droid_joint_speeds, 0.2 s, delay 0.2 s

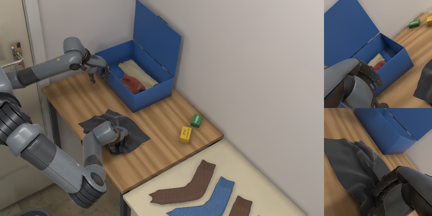R joints 30 51 -73 107 16 -41 50, 493 -84 833, 1 -1 -100, 83 56 0, 28, tips 17 26 124, 26 69 126, 6 72 126, -15 74 123. L joints 8 16 -17 112 4 -80 24, 561 199 958, -1 0 -100, -100 0 1, 35, tips 17 -21 124, 26 -72 124, 6 -72 125, -15 -72 121. Torso joints 761. Base. Camera -67 -1134 2242, 42 57 -70, 84 -54 7

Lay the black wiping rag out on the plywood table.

[0.04, 0.09, 0.03, 0.16, 0.09, -0.09, -0.01, 0.54, 0.000, 0.000, 0.000, 0.000, 0.000, 0.000, 0.000, 0.000, 0.000, 0.000, 0.000, 0.000, 0.00, 0.00, 0.00, 0.00, 0.00, 0.00, 0.00, 0.64, 0.000, 0.000, 0.000, 0.000, 0.000, 0.000, 0.000, 0.000, 0.000, 0.000, 0.000, 0.000, 0.000, 0.000, 0.000, 0.00]
